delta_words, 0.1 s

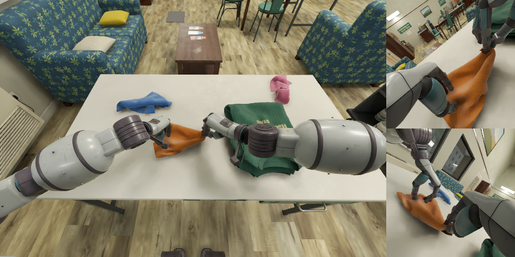R 60 553 368, -28 91 30, -61 -41 68, 0, tips 20 49 154, 31 63 155, 6 62 153. L -129 598 362, 1 100 2, -25 2 -97, 32, tips 21 -32 153, 30 -85 154, 6 -84 155. Base. Head 0 55. Camera 1422, 0 82 57, 100 0 0

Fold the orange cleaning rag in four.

R right 0t503518494i498486494m500496498 L down 3 tipaway 0 close 2t500498500i500500500m500502500 B500500500 E500499
